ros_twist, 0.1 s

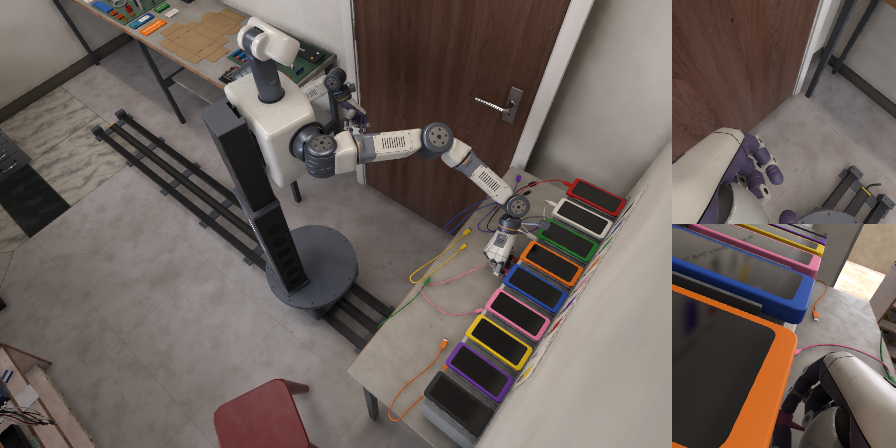R 404 -705 822, 0 -35 -93, -97 -21 8, 3, tips 17 35 106, 18 61 109, 6 45 63, -10 43 56, -22 42 51. L 364 64 867, -51 -44 -74, -86 21 46, 14, tips 17 -26 106, 17 -67 108, 7 -43 74, -10 -40 66, -21 -39 60. Base. Camera -281 -982 2104, 23 50 -84, 83 -56 -10

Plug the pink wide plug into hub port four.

right_twist: {linear: {x: 0.000, y: 0.000, z: 0.000}, angular: {x: 0.00, y: 0.00, z: 0.00}}
right_gripper: {position: 0.000}
right_thumb: {thumb_x: 0.000, thumb_y: 0.000, thumb_z: 0.000}
right_index: {index_x: 0.000, index_y: 0.000, index_z: 0.000}
right_middle: {middle_x: 0.000, middle_y: 0.000, middle_z: 0.000}
right_ring: {ring_x: 0.000, ring_y: 0.000, ring_z: 0.000}
right_little: {little_x: 0.000, little_y: 0.000, little_z: 0.000}
left_twist: {linear: {x: 0.000, y: 0.000, z: 0.000}, angular: {x: 0.00, y: 0.00, z: 0.00}}
left_gripper: {position: 0.015}
left_thumb: {thumb_x: 0.000, thumb_y: 0.000, thumb_z: 0.000}
left_index: {index_x: 0.000, index_y: 0.000, index_z: 0.000}
left_middle: {middle_x: 0.000, middle_y: 0.000, middle_z: 0.000}
left_ring: {ring_x: 0.000, ring_y: 0.000, ring_z: 0.000}
left_little: {little_x: 0.000, little_y: 0.000, little_z: 0.000}
cmd_vel: {linear: {x: 0.000, y: 0.000}, angular: {z: 0.00}}
